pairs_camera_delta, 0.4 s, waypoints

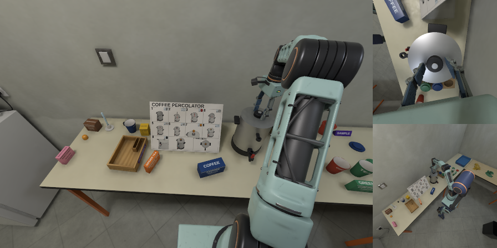R 377 -61 757, 0 71 70, -17 -69 70, 64. Base. Camera 771, 0 -71 -71

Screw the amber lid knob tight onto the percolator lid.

position x=-5 y=-14 z=-15 rotation rx=-0.1 ry=-0.2 rz=-0.3 | base forward=+0 left=+0 turn_left=+0.0
